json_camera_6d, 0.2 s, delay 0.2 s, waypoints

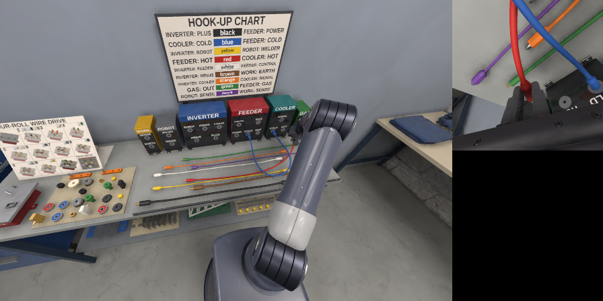R 410 -65 902, 12 31 94, -96 -22 19, 16. Base. Head -8 48. Camera 718, 0 -67 -74
{"arm": {"position": [0.410, -0.065, 0.902], "rotation": [-0.264, 0.926, -0.269, -0.958, -0.218, 0.189], "gripper": 0.016}, "base": [0.000, 0.000, 0.000], "head": [-0.140, 0.837]}

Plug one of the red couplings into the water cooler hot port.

{"arm": {"position": [0.399, -0.083, 0.930], "rotation": [0.007, 0.955, -0.297, -1.000, 0.004, -0.010], "gripper": 0.000}, "base": [0.001, 0.000, 0.001], "head": [-0.140, 0.837]}
